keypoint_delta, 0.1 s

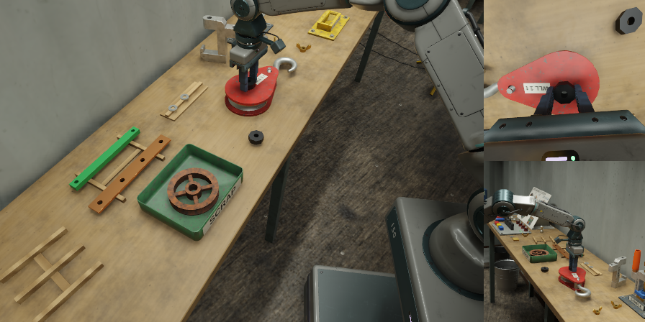R 24 573 755, 1 100 0, -56 0 -83, 36. Camera 639, 1 77 64, 100 -1 0

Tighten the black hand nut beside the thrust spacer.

R500500497509500478489501530
